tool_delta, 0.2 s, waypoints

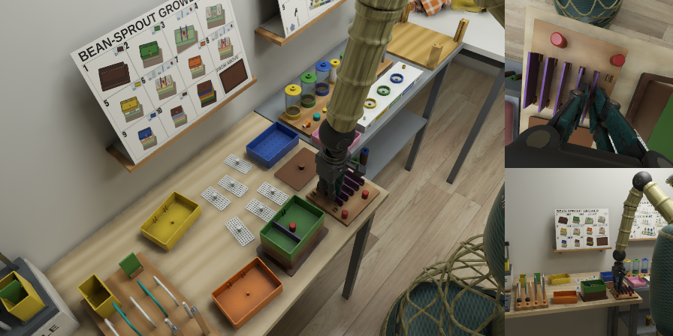R 144 918 660, 0 100 0, -72 0 -70, 14. Base. Camera 1767, -6 77 63, 100 8 0

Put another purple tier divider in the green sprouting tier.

R501501500500500500486 B500500500
